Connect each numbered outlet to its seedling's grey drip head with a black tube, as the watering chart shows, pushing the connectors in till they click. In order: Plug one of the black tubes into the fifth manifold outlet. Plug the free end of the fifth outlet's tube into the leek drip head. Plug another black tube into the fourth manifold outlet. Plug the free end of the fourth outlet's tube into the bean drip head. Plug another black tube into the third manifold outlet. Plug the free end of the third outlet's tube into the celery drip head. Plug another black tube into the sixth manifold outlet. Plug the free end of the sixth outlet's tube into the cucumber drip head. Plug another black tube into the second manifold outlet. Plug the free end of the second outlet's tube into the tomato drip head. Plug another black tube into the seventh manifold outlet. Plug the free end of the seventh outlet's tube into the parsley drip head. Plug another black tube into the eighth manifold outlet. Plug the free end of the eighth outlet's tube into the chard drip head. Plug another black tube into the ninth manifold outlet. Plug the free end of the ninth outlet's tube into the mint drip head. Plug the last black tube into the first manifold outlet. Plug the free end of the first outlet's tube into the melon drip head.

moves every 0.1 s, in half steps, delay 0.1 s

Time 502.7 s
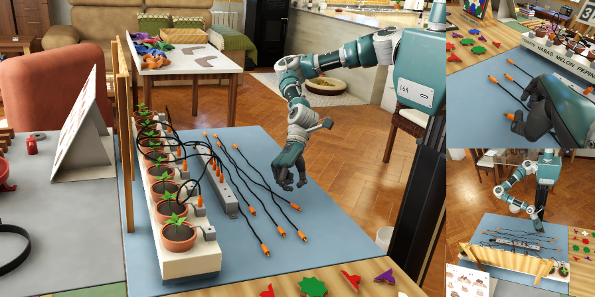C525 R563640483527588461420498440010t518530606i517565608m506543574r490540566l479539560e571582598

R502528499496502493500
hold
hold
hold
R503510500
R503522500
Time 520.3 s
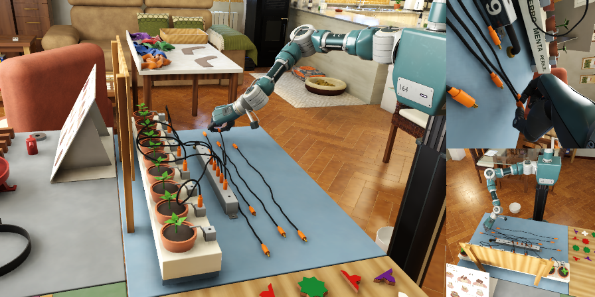C525 R508640597486584552403498477000t517535606i519557608m506544567r490540559l479539554e588555630

R517442408479502499500t501511494i501490494m500500497r500501498l500501498e489482493
R517442408477504498500t501509495i502492495m500500497r500501498
R517442408477504498500t501511494i502490494m500501498l500501499
R520444408477504498500t501510494i502491494m500501498r499501499l500501499
R520444408477504498500t501509495i502492495m500501499r499501499
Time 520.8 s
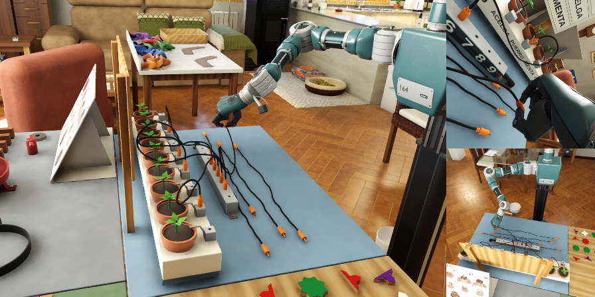C525 R513626572488593535402495480001t517535607i518558608m506544563r490542556l478541551e584552627

R520444408475502498500l500501499
R520444408476502499500r500501499e478486479
R519442409477504498500
R519444407477504498500
R517446408477504498500
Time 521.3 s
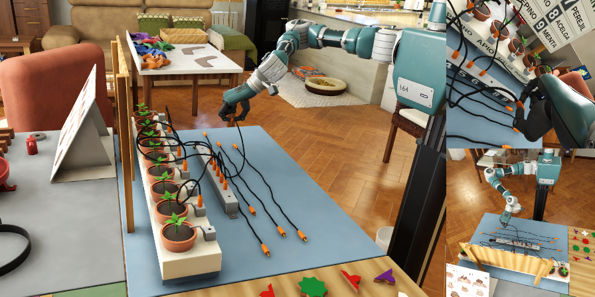C525 R518611547491599514401493485001t517535606i520558608m506545562r490543555l478542550e578549621

R517446408477502498500
R515450405476502499500e467488460
R512456402475504498500e466488453
R504464398475504498500e464494447
R498470398476504499500e464502444
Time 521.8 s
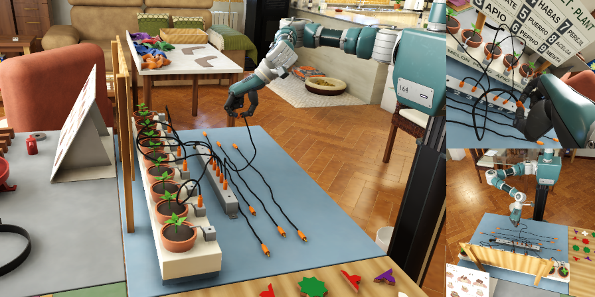C525 R521599521493599493401493489001t517535606i520558608m506545562r490543555l478542550e568547609

R494480396476502499500e466506437
R490488397476502499500e468508436
R484494396476504499500
R482498396476504499500i501491495
R479502396476504499500t502511494i501489493
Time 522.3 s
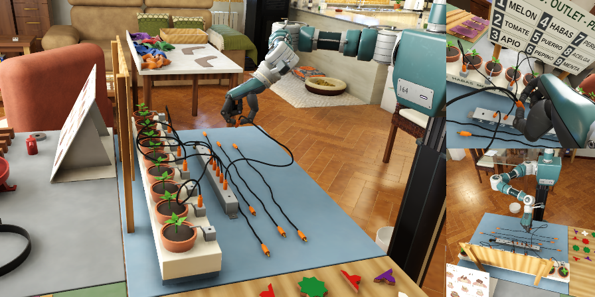C525 R517596492495596471400493494001t517535606i520558608m506545562r490543555l478542550e560550590

R479504396476504499500t502513493i501487492
R479506396476502499500t502515491i502486491e485520422
R477506397477502501500t502517489i502484489
R477504397477504501500t503518489i500483488
R477506397477504501500
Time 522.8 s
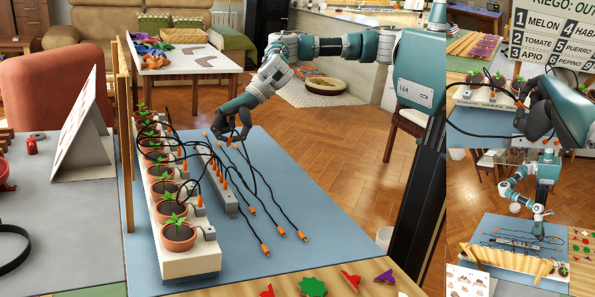C525 R511597463495588452400494498000t516536606i520558608m506545562r490543555l478542550e557556569

R477506397477504501500i503482487
R477508397476504499500e507522408
R477508397476504499500
R479512398477504501500
R480526403474504500500
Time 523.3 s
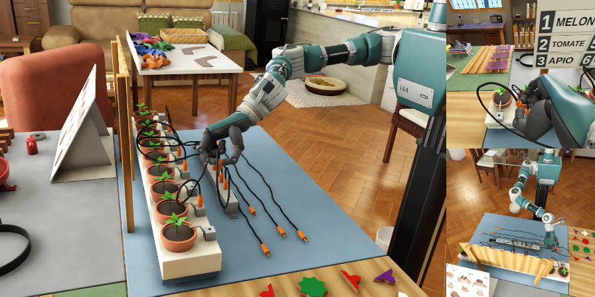C525 R505599435495576435400496503001t518535607i518557608m506545562r490543555l478542550e560562545

R480542410474504500500
R486566439477504501500
R495582468480504501500e536550452
R499576493484504500500e527544473
R501556502488504502500e521534485
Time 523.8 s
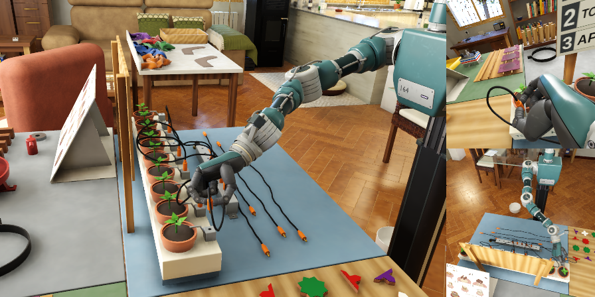C525 R501615420495562422400499506001t518535607i518557608m506545562r490543555l478542550e569574529

R503530503t502519488i504483489e514520489
R503512500498500501500t501515491i503486492r500501500
R503500500500500500500t501511493i502490494m500501499
R503500503t501510494i502490495
hold
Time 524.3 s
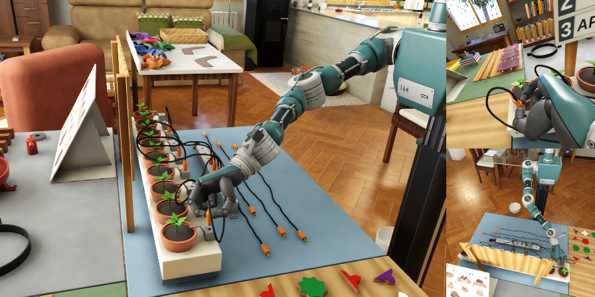C525 R501619420493560420400498507001t518535607i518557608m506546562r490543555l478542550e570577528

Rm500499501
hold
hold
R503500500500506500500
R504500499500512500500
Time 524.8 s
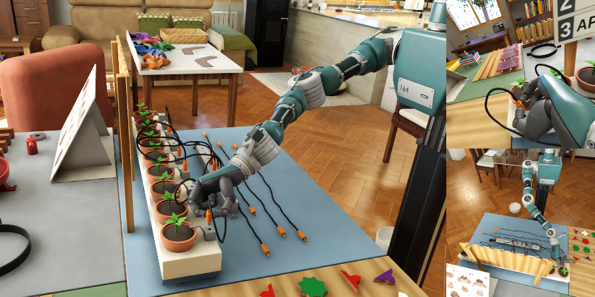C525 R501619420492560421400498509001t518535607i519557608m506545563r490543555l478542550e571577527

R506502498501516502500
R507502496500520503500e509496480
R507500496500518503500
R504498499500512503500
R503500500500506500500
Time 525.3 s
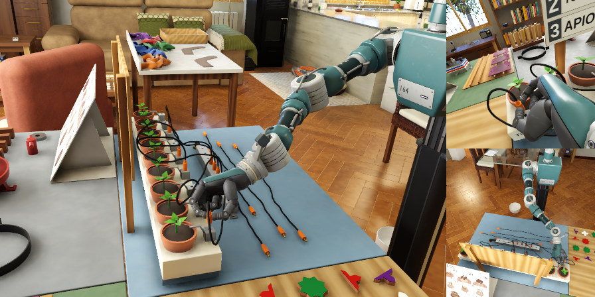C525 R501620420480560423403497523001t518535607i519557608m506545563r490543555l478542550e572577524

hold
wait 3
R504498502
R504500502
hold
R504500502
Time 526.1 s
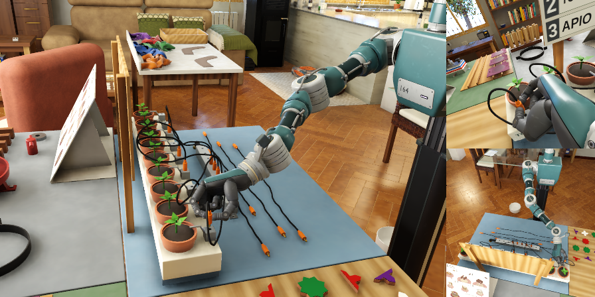C525 R501620420479560423403497524001t518535607i519557608m506545563r490543555l478542550e573577524

hold
hold
R503500503496500501500
R504504505490500500500
R504508505490500500500
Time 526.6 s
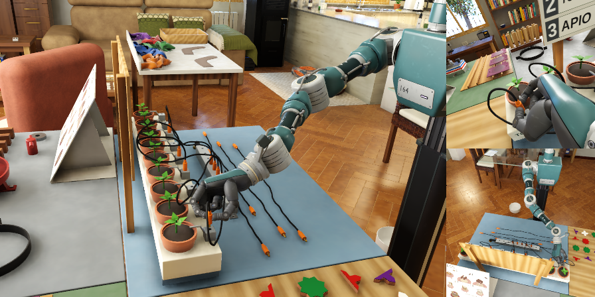C525 R501620420479558422403497524001t518535607i519557608m506545563r490543555l478542550e572579525

R503510503493500501500
R501510502
R503508500
R503506500
Rt501513493i502489493
